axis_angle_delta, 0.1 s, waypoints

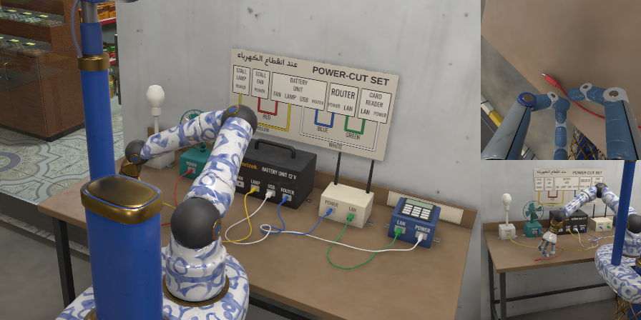R 261 466 35, -6 41 -91, 15 -90 -41, 14, tips 0 6 126, 17 10 133, -17 10 133. Base. Camera -720 -562 894, 78 46 -43, 52 -85 4

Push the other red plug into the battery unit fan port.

rotation: 0.37 -0.20 -0.91 0.7; gripper: 2.5; thumb: 0.0 2.0 -2.1; index: 0.0 0.1 -0.1; middle: 0.0 0.0 0.0
base: 0.0 0.0 0.0
